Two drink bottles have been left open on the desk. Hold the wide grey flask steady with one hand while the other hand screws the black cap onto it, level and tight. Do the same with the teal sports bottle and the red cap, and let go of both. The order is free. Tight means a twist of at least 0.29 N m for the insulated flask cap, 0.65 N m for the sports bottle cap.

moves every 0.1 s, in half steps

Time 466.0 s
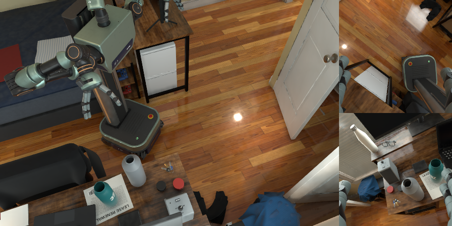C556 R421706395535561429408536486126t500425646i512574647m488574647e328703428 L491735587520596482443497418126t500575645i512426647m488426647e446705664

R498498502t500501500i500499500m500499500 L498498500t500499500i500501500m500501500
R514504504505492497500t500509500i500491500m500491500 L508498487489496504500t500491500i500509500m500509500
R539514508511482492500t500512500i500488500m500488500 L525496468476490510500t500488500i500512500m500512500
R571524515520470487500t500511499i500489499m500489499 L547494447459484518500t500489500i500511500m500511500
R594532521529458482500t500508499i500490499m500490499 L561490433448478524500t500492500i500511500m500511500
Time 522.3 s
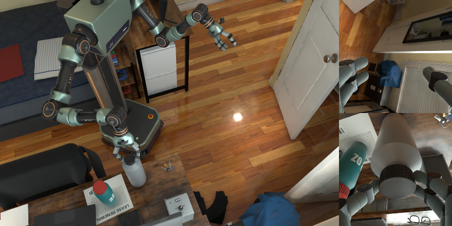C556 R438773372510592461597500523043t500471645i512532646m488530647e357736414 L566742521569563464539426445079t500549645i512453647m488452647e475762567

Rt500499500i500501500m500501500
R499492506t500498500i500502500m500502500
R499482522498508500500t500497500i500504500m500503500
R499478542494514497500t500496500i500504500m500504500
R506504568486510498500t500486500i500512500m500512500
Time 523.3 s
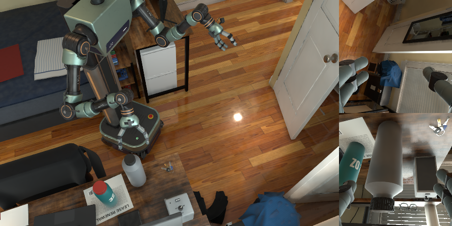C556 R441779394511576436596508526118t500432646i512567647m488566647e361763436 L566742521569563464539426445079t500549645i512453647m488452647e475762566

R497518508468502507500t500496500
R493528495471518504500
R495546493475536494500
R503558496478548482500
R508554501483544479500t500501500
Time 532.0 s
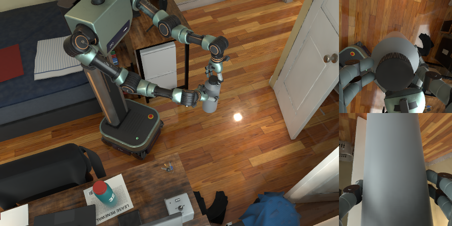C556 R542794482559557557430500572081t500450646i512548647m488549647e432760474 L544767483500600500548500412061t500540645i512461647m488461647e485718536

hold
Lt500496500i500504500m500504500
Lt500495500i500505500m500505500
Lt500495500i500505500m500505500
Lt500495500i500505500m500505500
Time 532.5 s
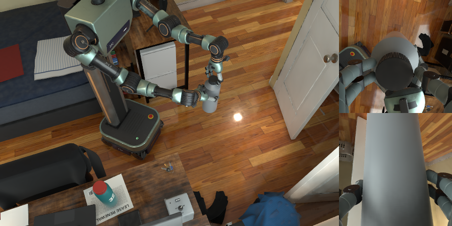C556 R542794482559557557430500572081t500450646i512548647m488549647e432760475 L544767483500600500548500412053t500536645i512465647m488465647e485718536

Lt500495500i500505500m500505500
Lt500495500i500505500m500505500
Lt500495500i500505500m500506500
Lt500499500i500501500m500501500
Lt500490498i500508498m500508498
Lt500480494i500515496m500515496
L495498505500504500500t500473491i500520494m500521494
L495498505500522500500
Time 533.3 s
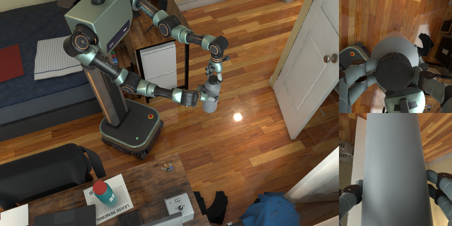C556 R542794482558557557430500571081t500450646i512548647m488549647e432759474 L544767483500600500546500411042t500530645i512470646m488470647e485718536

L495498505500546500500t500474491i500521494m500522494
L495498503500576500500
L495498503500596500500m500521494
L495496505500606500500
L495496505500610500500
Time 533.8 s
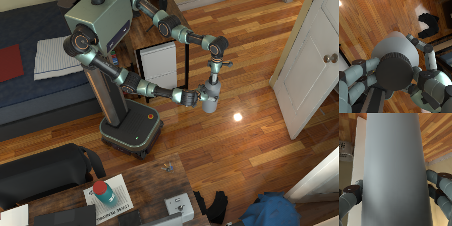C556 R542794482559557557430500572081t500450646i512548647m488549647e432760475 L544767483500600500476500403042t500530645i512470646m488471647e485719536

L495498505500610500500
L495498503500608500500
L495498503500610500500
L495496503500610498500
L495496505500610498500
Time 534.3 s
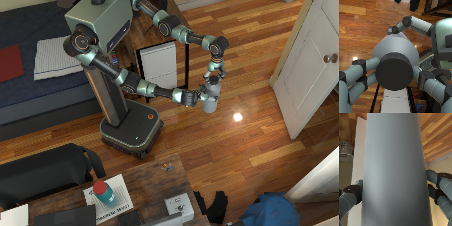C556 R542794482559557557430500572081t500450646i512548647m488549647e432759474 L544767483500600500405500470042t500530645i512470646m488471647e485719536

L495498503500608498500
L495498503500610500500
L495498503500610500500
L497498504500608498500
L495498503500610498500
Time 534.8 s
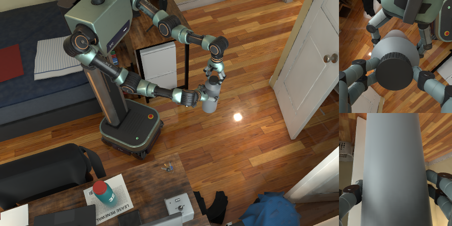C556 R542794482558557557430499572081t500450646i512548647m488548647e432759474 L544767483500600500425500566042t500530645i512471646m488471647e485719536

L495496503500610500500
L495496503500610500500
L495496503498610500500
L496498501498610500500
L495498503500610498500
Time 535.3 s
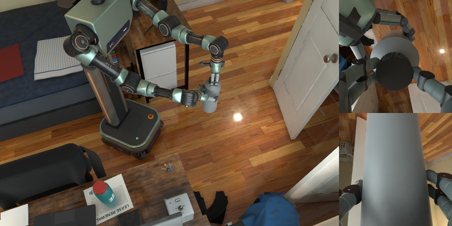C556 R542794482558557557430499572081t500450646i512548647m488548647e432759474 L544767483500600500518500598042t500530645i512471646m488471647e485719536

L495498503500606498500
L493498503500594500500
L495496503500580500500
L495496503500558500500
L495498503500540500500
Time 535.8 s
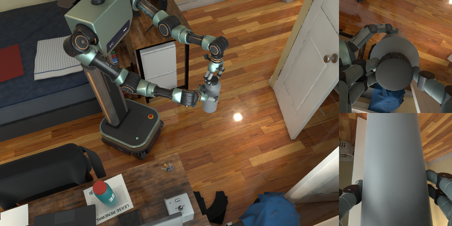C556 R542794482559557557431499572081t500450646i512548647m488548647e432760475 L544767483500600500583500556042t500530645i512470646m488471647e485719536

L495498503500528500500
L495496503500520498500
L493496503500512498500
R495496503498494498500
L495498503500504500500
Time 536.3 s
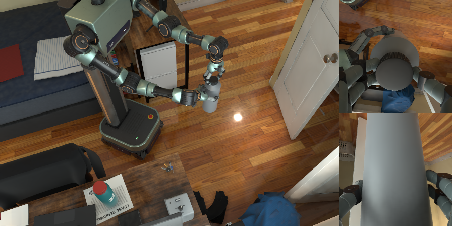C556 R542794482559557557431500572081t500450645i512548647m488548647e432760475 L544767483500600500590500544042t500530645i512470646m488471647e485719536

R496496501500496500500
L495496503
hold
hold
L495496503500498500500t500480494i500516496m500516496
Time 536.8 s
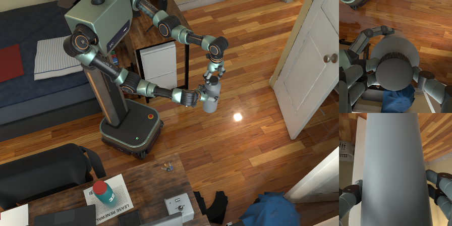C556 R542794482559557557431500572081t500450645i512548647m488548647e432760475 L544767483500600500590500544042t500530645i512470646m488471647e485719536

L495496503500492500500t500493498i500505499m500506499
L495494503t500501500i500499500m500499500
L495488503t500502500i500498500m500498500
L495474503t500503500i500497500m500497500
L495462503t500503500i500496500m500496500
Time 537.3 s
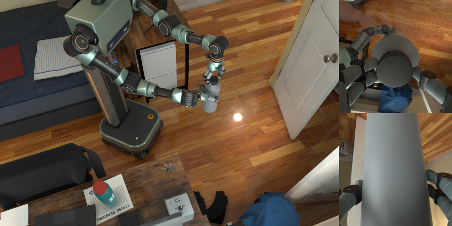C556 R542795482558557558430500571081t500450645i512548647m488548647e432759474 L544765483500600500588500548047t500533645i512467646m488468647e485718536

L493460505500500500500t500512500i500488500m500489500
L493464505i500490500m500489500
L495476505
R498494502
hold
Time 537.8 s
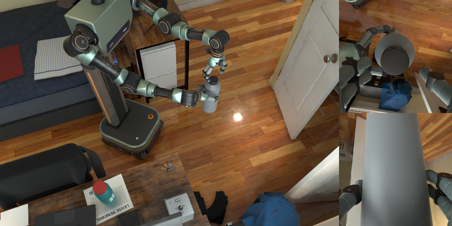C556 R542794482558557558430500571081t500450645i512548647m488548647e432759474 L544758483500600500588500548070t500544645i512457646m488457647e486714536

hold
R481486479500504500500 L502488512492500499500
R463478454500510500500 L511480522484502499500
R450474429500520500500 L519476533476500496500
R445470414500530498500 L526476543469496493500
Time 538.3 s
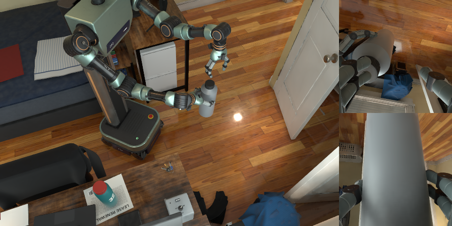C556 R535791470564558551438500579081t500450645i512548647m488548647e425765472 L548754487502599486588505547070t500544645i512457646m488457647e487723540

R439474409500540498500 L529482549468490487500
R436480407500550500500 L535486558467484479500
R432484406500556500500 L538486567468480471500
R429486410500558500500 L537486573469476465500
R423492411500562500500 L536480581473472455500
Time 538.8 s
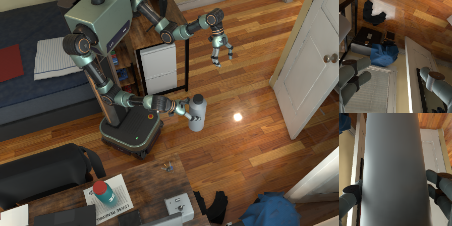C556 R517787443580558514483500599081t500450645i512548647m488548647e403776468 L559751504531586461579499561070t500544645i512457646m488457647e485745554

R417494410500564498500 L533472588480472446500
R411496409498566498500 L527464587488474446500
R409498411498564500500 L515466569495480455500
R410498415500562500500 L507474546501488470500
R410500415500562500500 L503486521502494486500
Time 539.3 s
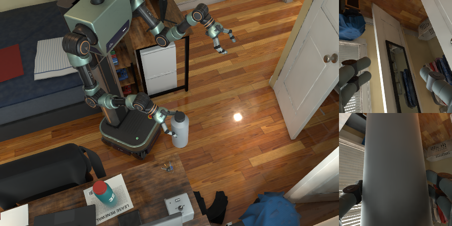C556 R493787419575558467541499591081t500450645i512548647m488548647e381780466 L565742522568564464562476575070t500545645i512457646m488457647e476762566

R406502412498566500500
R406502414498566500500
R404500414498566500500
R404502416498566502500
R400504415498568502500
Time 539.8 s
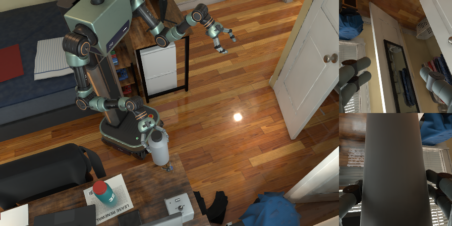C556 R466789394543558430586499552081t500450645i512548647m488548647e370778461 L566742522569563464561476575070t500545645i512457646m488457647e475762566

R401508420498570502500
R401514424498570502500
R402520426500572502500
R415528436500564502500
R446538459498544502500
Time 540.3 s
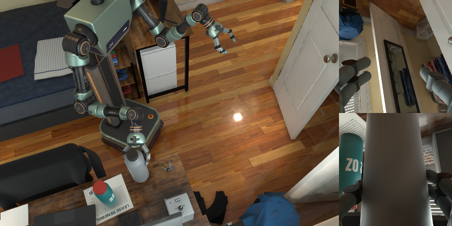C556 R442795375496558419600499494081t500450645i512548647m488548647e371775452 L566742521569564464561476575070t500545645i512457646m488457647e475762566

R471538479498524502500
R486526496
R496512501
R497508504
R498504502500502500500
